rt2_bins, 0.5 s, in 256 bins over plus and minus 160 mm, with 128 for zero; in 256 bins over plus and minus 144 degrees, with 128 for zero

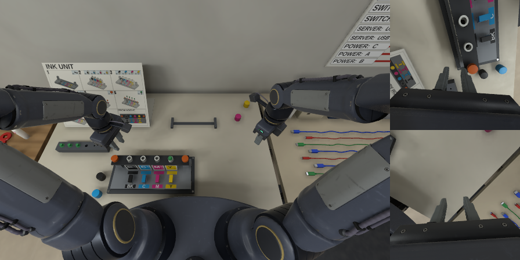R 375 -246 972, 0 0 -100, 68 -73 0, 35. L 370 295 935, -1 -1 -100, -94 34 1, 25. Base. Head 0 57. Camera 42 0 1546, 54 0 -84, 0 -100 0

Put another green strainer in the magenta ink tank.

0 128 128 128 128 128 128 173 148 222 110 128 128 142 197 128 128 128 128 128
